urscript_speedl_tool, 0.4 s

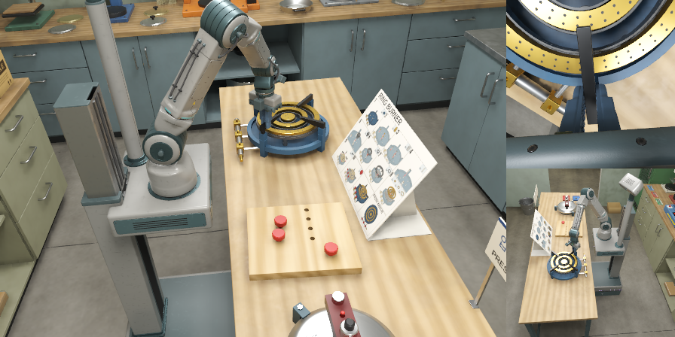R 8 790 1306, 0 100 0, 77 0 -64, 11. Base. Camera 922, -3 60 80, 100 5 0

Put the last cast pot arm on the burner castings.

speedl(in_tool([-0.001, 0.002, 0.027, 0.00, 0.00, 0.00]), a=5)
rq_move(254)
set_base([0.000, 0.000, 0.000])
